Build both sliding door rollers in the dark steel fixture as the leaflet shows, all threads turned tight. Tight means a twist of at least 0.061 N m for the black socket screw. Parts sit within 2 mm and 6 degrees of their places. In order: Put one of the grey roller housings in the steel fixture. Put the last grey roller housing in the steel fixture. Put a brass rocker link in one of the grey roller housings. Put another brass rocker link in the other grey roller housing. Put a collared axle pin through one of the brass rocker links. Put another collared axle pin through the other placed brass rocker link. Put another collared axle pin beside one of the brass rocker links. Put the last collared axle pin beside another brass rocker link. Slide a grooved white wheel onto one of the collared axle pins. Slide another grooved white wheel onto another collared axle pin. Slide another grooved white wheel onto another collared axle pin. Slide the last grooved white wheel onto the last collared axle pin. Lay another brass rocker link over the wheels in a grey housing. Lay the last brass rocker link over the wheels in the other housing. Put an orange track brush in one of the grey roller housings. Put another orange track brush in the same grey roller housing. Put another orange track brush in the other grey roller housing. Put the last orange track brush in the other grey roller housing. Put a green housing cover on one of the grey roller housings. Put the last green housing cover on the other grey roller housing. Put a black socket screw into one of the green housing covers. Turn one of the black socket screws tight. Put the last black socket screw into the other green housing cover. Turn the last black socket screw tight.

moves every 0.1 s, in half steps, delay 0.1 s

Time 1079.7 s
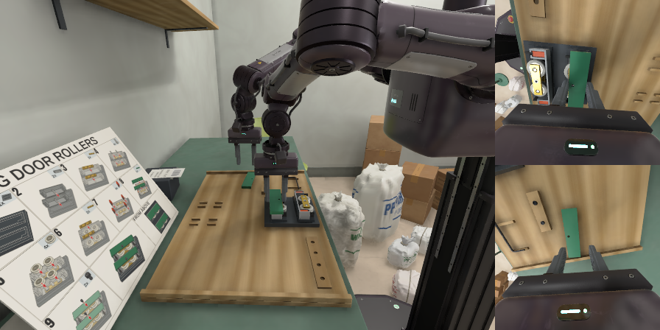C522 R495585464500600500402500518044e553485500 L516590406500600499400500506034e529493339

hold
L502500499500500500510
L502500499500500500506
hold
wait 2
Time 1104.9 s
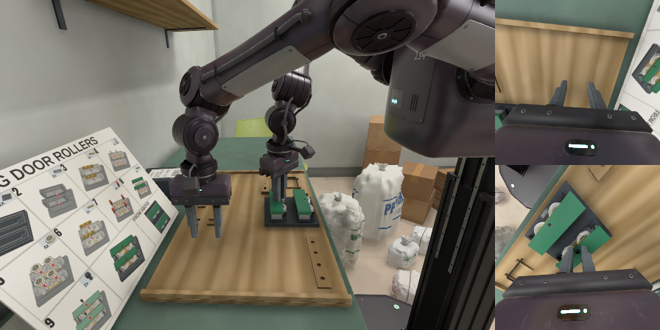C522 R518589405500600500439500420014e544470458 L475585362500600500400500506040e533487323

R503498501500478500500
hold
hold
hold
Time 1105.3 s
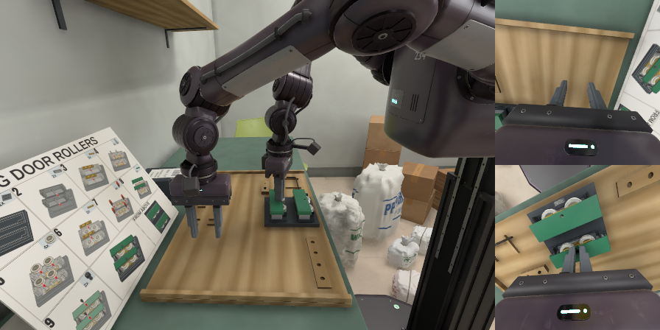C522 R518589405500600500465500406007e545468455 L475585361500600500400500506040e533487323

R501498502500550500500
R501498502500598500500
R502500503500612500500
R502500503500612500500
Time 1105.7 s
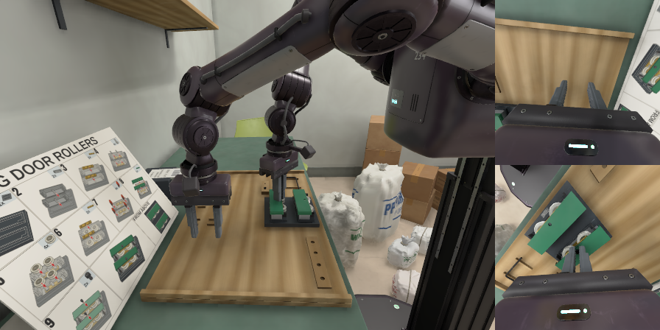C522 R518589405500600500425500434007e543471458 L475585361500600500400500506040e533487323

R501500502500612500500
R503500501500612500500
R503498501501614502500
R501498502501614502500
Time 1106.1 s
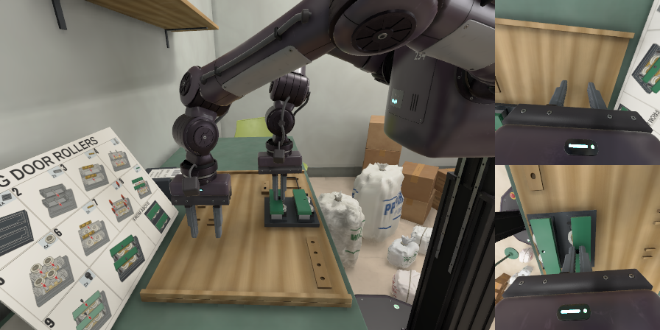C522 R518589405501600500401500514007e540478464 L475585361500600500400500506040e533487323

R501498502500612500500
R503498501498612501500e493530511
R503500501501614502500
R503500501500614500500
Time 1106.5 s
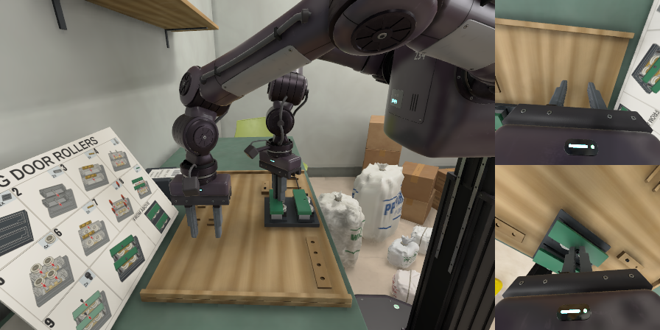C522 R518589405500600500448500585007e538486468 L475585362500600500400500506040e533487323

R503498501500612500500
R501498502500612500500e496526505
R501500502500612500500e499506498
R503500501500614500500e499504498
